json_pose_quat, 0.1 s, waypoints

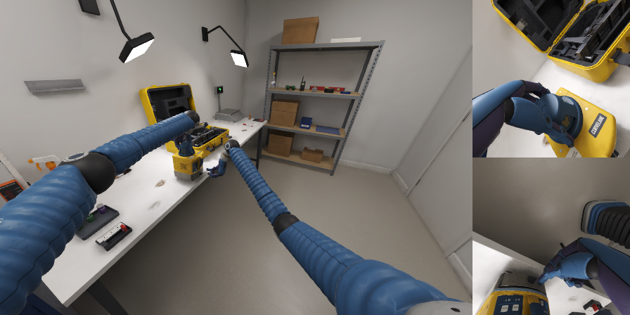R 932 -147 63, 56 70 -44, -56 -8 -83, 0, tips 16 30 144, 15 56 142, 6 35 80, -9 31 70. L 1019 -38 188, 1 0 -100, -84 -54 -1, 83, tips 15 1 146, 23 -97 143, 6 -97 143, -11 -90 137. Camera 105 -33 625, 82 -29 -49, -33 -94 1
{"right": {"position": [0.932, -0.147, 0.063], "rotation": [0.524, -0.731, 0.432, -0.071], "gripper": 0.000, "thumb": [0.016, 0.030, 0.144], "index": [0.015, 0.056, 0.142], "middle": [0.006, 0.035, 0.080], "ring": [-0.009, 0.031, 0.070]}, "left": {"position": [1.019, -0.038, 0.188], "rotation": [0.003, -0.878, 0.479, -0.003], "gripper": 0.083, "thumb": [0.015, 0.001, 0.146], "index": [0.023, -0.097, 0.143], "middle": [0.006, -0.097, 0.143], "ring": [-0.011, -0.090, 0.137]}}

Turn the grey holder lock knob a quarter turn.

{"right": {"position": [0.927, -0.151, 0.070], "rotation": [0.505, -0.748, 0.424, -0.076], "thumb": [0.015, 0.027, 0.144], "index": [0.015, 0.057, 0.142]}, "left": {"position": [1.017, -0.040, 0.187], "rotation": [-0.001, -0.876, 0.483, 0.003], "gripper": 0.069, "thumb": [0.016, -0.021, 0.148], "index": [0.021, -0.072, 0.141], "middle": [0.006, -0.081, 0.141], "ring": [-0.011, -0.089, 0.138]}}
